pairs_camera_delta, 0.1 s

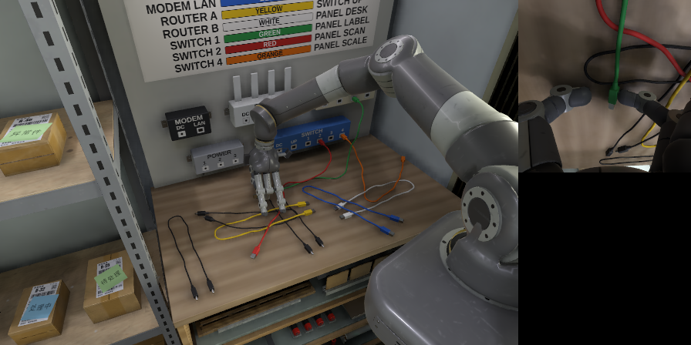R 3 68 1096, -7 86 51, 34 50 -80, 34, tips 0 -30 158, 30 125 157, 0 28 160, -30 122 159. Base. Camera 711, -4 -81 -59

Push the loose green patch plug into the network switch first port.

position x=-2 y=-4 z=+2 grip=+1 thumb thumb_x=+0 thumb_y=-1 thumb_z=+0 index index_x=+0 index_y=+0 index_z=+0 middle middle_x=+0 middle_y=+0 middle_z=+0 ring ring_x=+0 ring_y=+4 ring_z=-3 | base forward=+0 left=+0 turn_left=+0.0
